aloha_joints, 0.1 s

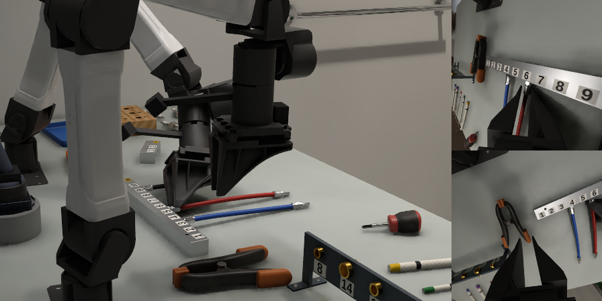R joints 19 -1 106 76 90 23, 267 -210 920, -2 0 -100, 8 100 0, 21. L joints 37 21 117 22 51 46, 264 -20 822, -17 -66 -73, -10 75 -66, 19. Camera -97 -1124 1278, 36 88 -30, 93 -37 2
[0.647, 0.368, 2.049, 0.382, 0.886, 0.804, 0.26, 0.327, -0.013, 1.847, 1.323, 1.564, 0.407, 0.28]

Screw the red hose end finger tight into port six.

[0.719, 0.450, 1.800, 0.720, 1.081, 0.832, 0.26, 0.328, -0.013, 1.847, 1.323, 1.564, 0.407, 0.28]
